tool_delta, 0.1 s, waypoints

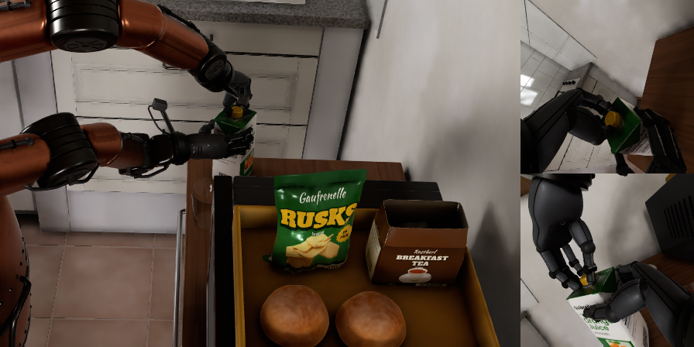R 35 995 1197, 50 19 84, 87 -12 -49, 59, tips 16 4 105, 17 75 105, 3 75 105, -9 75 102. L 39 960 1207, 4 100 1, -51 3 -86, 15, tips 3 -26 103, 20 -53 105, 4 -54 106, -11 -47 102. Camera 2019, 6 68 73, 100 -9 0

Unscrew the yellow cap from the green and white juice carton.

R495498501500499502485t501544489i499474497m501484498r500493500 L497499502500500499485t522461476i497526487m500516492r500499500
